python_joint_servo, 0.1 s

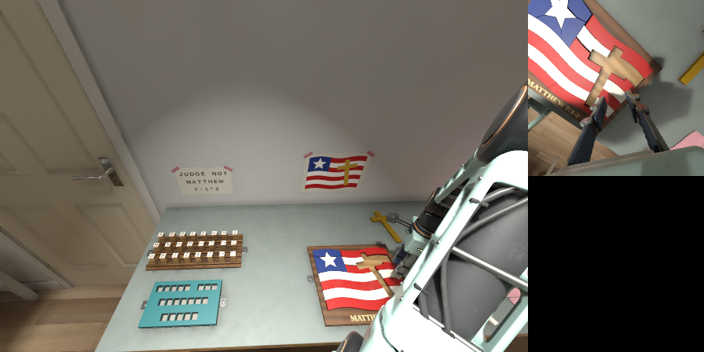R joints 45 28 0 116 0 36 -103, 337 -304 875, 0 0 -100, 85 -53 0, 43. Torso joints 340. Base. Camera 7 135 1491, 80 0 -60, 0 -100 0
arm.servo_j([0.780, 0.486, 0.000, 2.025, 0.000, 0.633, -1.794])
arm.gripper.move(0.043)
torso.move(0.340)
base.move(0.000, 0.000, 0.000)

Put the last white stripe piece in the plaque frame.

arm.servo_j([0.858, 0.548, -0.073, 1.915, 0.052, 0.677, -1.704])
